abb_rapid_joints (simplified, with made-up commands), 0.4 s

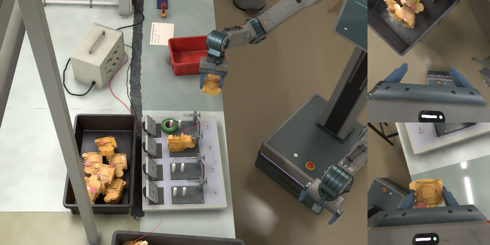R joints 19 29 104 40 -107 -25, 571 -375 834, 22 15 -96, 58 -81 0, 64. L joints 47 0 67 0 -113 0, 724 240 847, 0 0 -100, 0 -100 0, 110. Torso joints 698. Camera 1577 324 2240, -46 -37 -81, -69 72 6
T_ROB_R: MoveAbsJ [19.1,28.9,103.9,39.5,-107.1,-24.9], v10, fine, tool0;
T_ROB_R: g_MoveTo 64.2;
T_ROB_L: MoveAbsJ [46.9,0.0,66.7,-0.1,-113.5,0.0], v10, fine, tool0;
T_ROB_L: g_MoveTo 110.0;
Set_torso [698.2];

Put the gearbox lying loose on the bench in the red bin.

T_ROB_R: MoveAbsJ [15.6,46.8,105.5,59.2,-102.3,-29.0], v300, fine, tool0;
T_ROB_R: g_MoveTo 54.2;
T_ROB_L: MoveAbsJ [46.9,0.0,66.8,-0.1,-113.5,0.0], v10, fine, tool0;
